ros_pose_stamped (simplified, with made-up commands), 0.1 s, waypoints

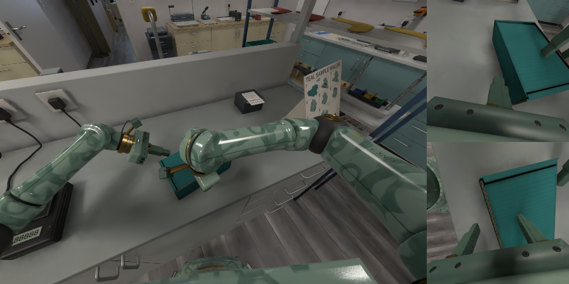R 375 23 68, 24 12 -96, 84 47 27, 76. L 493 144 51, 11 -78 -61, -99 -13 -1, 0. Base. Head -5 49. Camera 155 -6 484, 66 -6 -75, -8 -100 0
right_pose: {position: {x: 0.3748, y: 0.0226, z: 0.0680}, orientation: {x: 0.502, y: 0.854, z: 0.114, w: 0.072}}
right_gripper: {position: 0.0759}
left_pose: {position: {x: 0.4934, y: 0.1442, z: 0.0513}, orientation: {x: 0.675, y: -0.591, z: 0.334, w: 0.288}}
left_gripper: {position: 0.0000}
base: {forward: 0.0000, left: 0.0000, turn_left: 0.000}
head: {pan: -0.083, tilt: 0.849}

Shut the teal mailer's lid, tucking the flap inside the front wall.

right_pose: {position: {x: 0.3746, y: 0.0222, z: 0.0667}, orientation: {x: 0.502, y: 0.855, z: 0.111, w: 0.071}}
right_gripper: {position: 0.0756}
left_pose: {position: {x: 0.4932, y: 0.1436, z: 0.0507}, orientation: {x: 0.675, y: -0.591, z: 0.333, w: 0.288}}
left_gripper: {position: 0.0004}
head: {pan: -0.081, tilt: 0.849}
